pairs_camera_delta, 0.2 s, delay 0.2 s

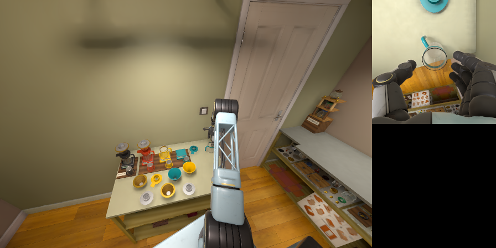R 262 166 1249, -1 82 57, 13 -57 81, 87, tips 0 -56 176, 30 53 178, 0 54 178, -30 54 178. Base. Camera 1000, 0 -82 -58

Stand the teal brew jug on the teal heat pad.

position x=+4 y=+2 z=+3 rotation rx=+0.1 ry=+0.6 rz=+0.3 thumb thumb_x=+0 thumb_y=+0 thumb_z=+0 index index_x=+0 index_y=+0 index_z=+0 middle middle_x=+0 middle_y=+0 middle_z=+0 ring ring_x=+0 ring_y=+0 ring_z=+0 | base forward=+0 left=+0 turn_left=+0.0
